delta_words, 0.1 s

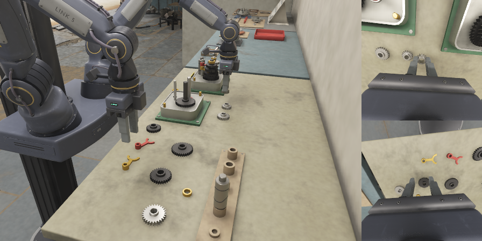R -128 376 609, 0 100 0, 29 -1 96, 37. L 183 440 1064, 0 100 0, 27 0 96, 21. Base. Camera 1358, 0 49 87, 100 0 0

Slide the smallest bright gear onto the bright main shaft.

R right 0 L left 43 up 35 near 18 ccw 2 close 21
